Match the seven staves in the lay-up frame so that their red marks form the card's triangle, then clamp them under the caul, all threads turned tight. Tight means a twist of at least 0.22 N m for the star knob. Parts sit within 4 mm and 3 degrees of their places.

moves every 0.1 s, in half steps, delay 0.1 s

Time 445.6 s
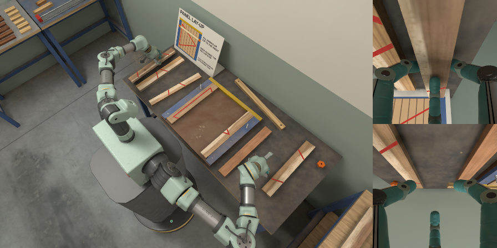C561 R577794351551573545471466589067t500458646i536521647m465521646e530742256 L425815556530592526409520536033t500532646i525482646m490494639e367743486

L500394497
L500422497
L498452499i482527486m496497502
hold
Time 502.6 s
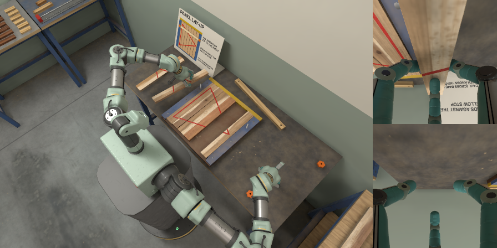C561 R588794338551574545470466589067t500458647i536521647m464521647e541742244 L481798490534591522414521547036t500530646i525483646m485491644e393724476

L498496496500502500500
L501494487500520500500
L506492476500544500500
L509488463500564500500
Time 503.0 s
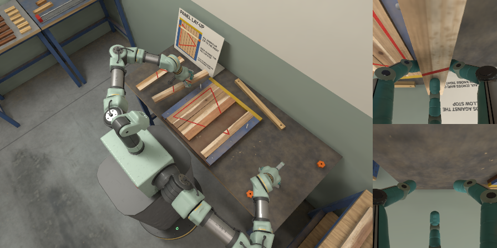C561 R589794338551574545470466589067t500458647i536521647m464521647e541742244 L481798489535591520417521551036t500530646i525483646m485491644e392725476

L510486455500576500500
L508486448500580500500
L506486444500582500500
L513488434500582500500
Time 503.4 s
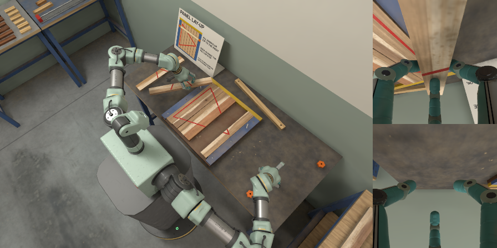C561 R589794338551574545470466589067t500458647i536521647m464521647e541742244 L483797482540591505443521579036t500530646i525483646m485491644e390726476

L521490422500584500500
L532492406500586500500e550502504
L541494393500586500500
L548496385500588500500
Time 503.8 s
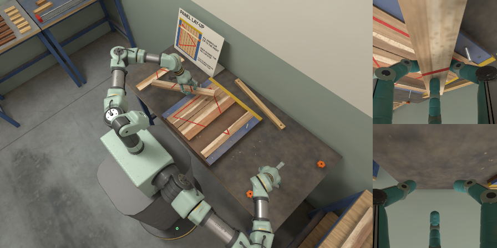C561 R589794338551574545470466589067t500458647i536521647m464521647e541742244 L486796469539591487483521596036t500530646i525483646m485491644e393728476

L550494379500588500500
L548496379500588500500
L543496381500588500500
L540496388500588500500
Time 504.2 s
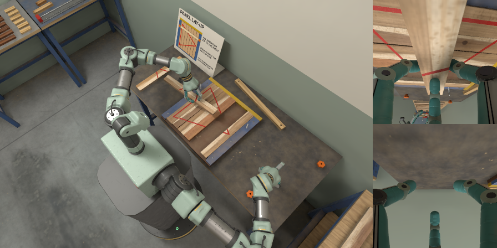C561 R589794338551574545470466589067t500458647i536521647m464521647e541742244 L495796448527591469535521591036t500530646i525483646m485491644e410729476

L536498396500588500500e607508482
L529498406500586500500e609508476
L523498416500584500500e605508472
L518502428500582500500e596514470
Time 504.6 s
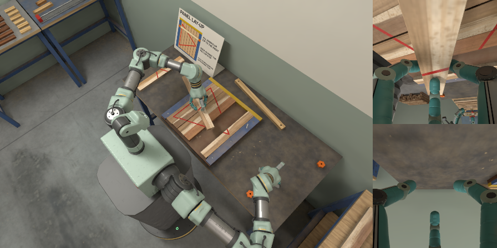C561 R589794338551573545470466589067t500458647i536521647m464521647e541741244 L500796432510591460573521566036t500530646i525483646m485491644e427730473

L513502440500582500500e590514467
L511502448500582500500e587514465
L508502454501580498500e585510461
L510502458501580498500e581510459
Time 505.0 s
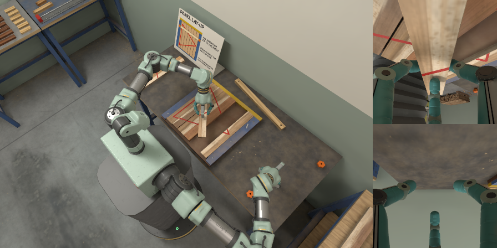C561 R589794338551574545471466589067t500458647i536521647m464521647e541741244 L502797423492591460594521528036t500530646i525483646m485491644e440732468

L510502461501580498500e584508456
L513502467500580500500e579506452
L515504468500578500500
L522518466500566500500
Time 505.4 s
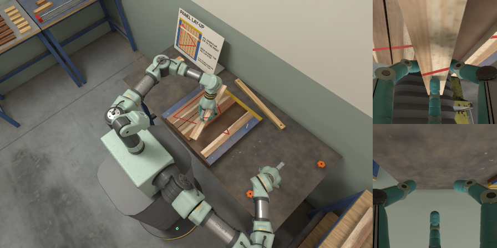C561 R589794338551574545470466589067t500458647i536521647m464521647e541741244 L504797418478591466597521491036t500530646i525483646m485491644e449733463

L527536460501550498500
L534554453501530498500
L536568450
L534572453
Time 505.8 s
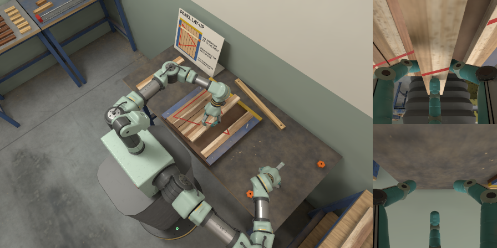C561 R589794338551574545471466589067t500458647i536521647m464521647e541741244 L508803412469591473591521465036t500530646i525483646m485491644e460737455

L529568461
L520560477
L512550489
L509534502
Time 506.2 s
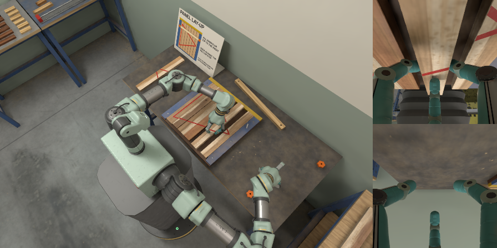C561 R589794338551574545471466589067t500458647i536521647m464521647e541742244 L513815407468591473591521464036t500530646i525483646m485491644e466746448

L509518508
L508504509
hold
hold
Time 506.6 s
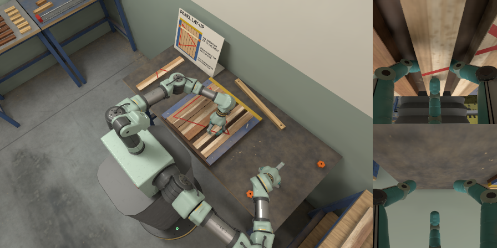C561 R589794338551574545470466589067t500458647i536521647m464521647e541742244 L515818408469591473591521464036t500530646i525483646m485491643e467750446

hold
Lt501481492i483522488
L499498502503500500500t500492498i492508497m499500501
Lt500501500i501500500m499500500
L499496502504500501500t500502500i502499500m498499500
L505494504510500506500t500503500i503499500m497498500
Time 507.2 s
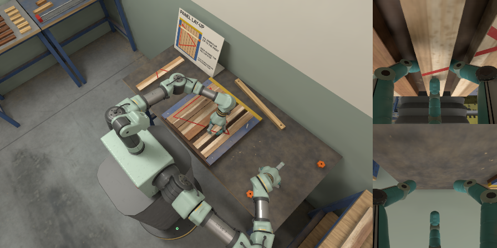C561 R589794338551574545470466589067t500458647i536521647m464521647e541742244 L515818408468591473591521464037t500531647i526482647m485491643e468750445

L512492505517500515500t500504500i503499500m496498501
L520490510526500522500t500505500i505499500m489494502
L525488511530500526500t500503500i503500500m488493503
L522488514531500525500t500500499i502501500m490494502
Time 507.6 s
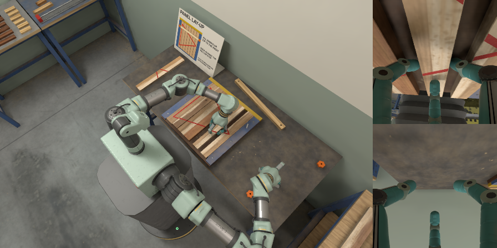C561 R589794338551574545470466589067t500458647i536521647m464521647e541742244 L516818409463591480589529466046t500536647i529480647m480489644e472747441

L514488518525500520500t500499500m494496501
L499492523517500515500i500501500
L486494528m498499501
L477496533
